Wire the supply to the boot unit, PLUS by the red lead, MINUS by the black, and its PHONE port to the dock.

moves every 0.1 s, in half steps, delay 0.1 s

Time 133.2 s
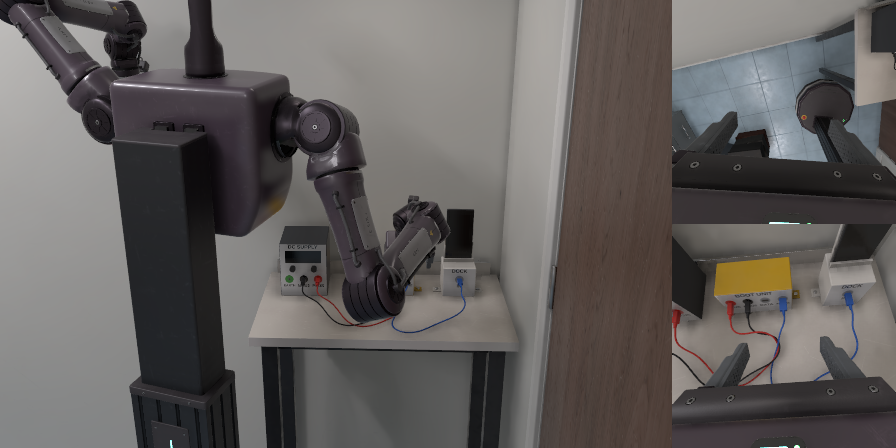C520 R540671665504577564600500494099e512634549 L371598705500600500593500464110e341511636

R500500498
hold
hold
hold
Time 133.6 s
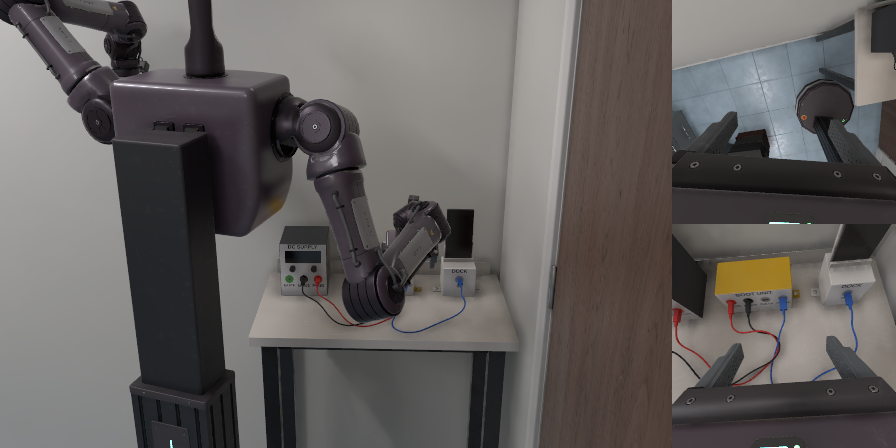C520 R540672665504577564600500494100e513634549 L371598705500600500593500464110e341511636

hold
hold
hold
hold
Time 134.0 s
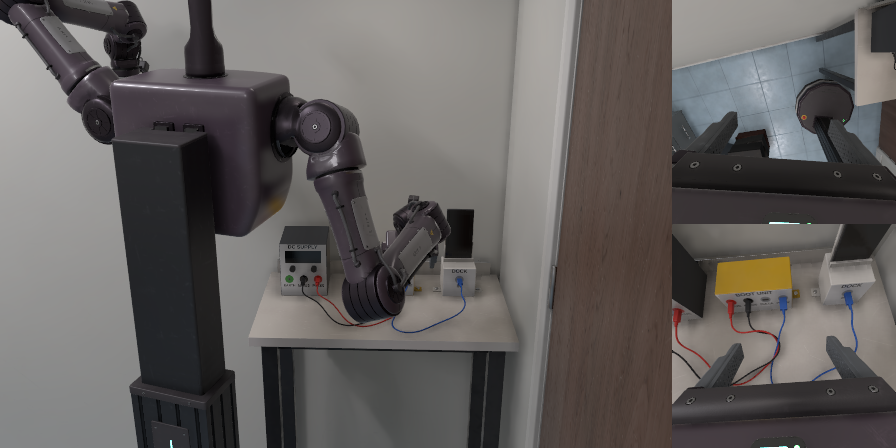C520 R540672665504577564600500494100e513634549 L371598705500600500593500464110e341511636

done
